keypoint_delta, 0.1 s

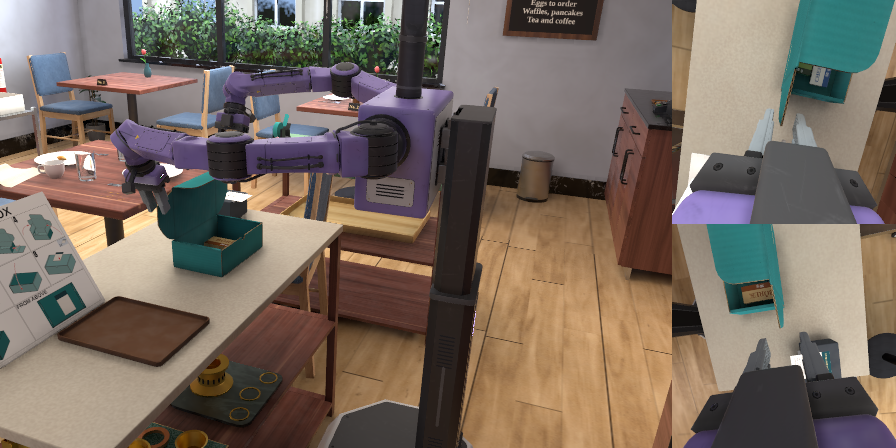R -320 468 1786, -11 93 -35, -94 1 33, 44. L -442 523 1439, 14 92 36, 95 -1 -32, 30. Base. Camera 722, 1 36 93, 100 -3 0

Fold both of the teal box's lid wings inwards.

R502534483496501499497500502 L500500500 B500500500
